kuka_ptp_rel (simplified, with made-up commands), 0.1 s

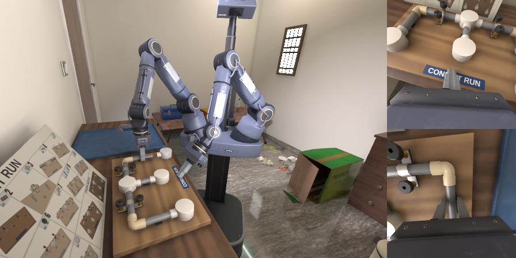R joints 27 24 5 117 -36 37 -120, 368 -348 40, 1 0 -100, -80 -60 0, 26. L joints -62 63 -32 113 -26 -25 33, 449 -131 35, 51 -47 -72, -67 -74 1, 0. Torso joints 532. Base. Camera 1032 40 478, -91 -19 -36, -22 97 4

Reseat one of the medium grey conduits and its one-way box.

R: PTP_REL {A1 -0.03, A2 -2.15, A3 0.93, A4 -0.05, A5 1.48, A6 2.24, A7 -1.05}
R: GRIP(34.0)
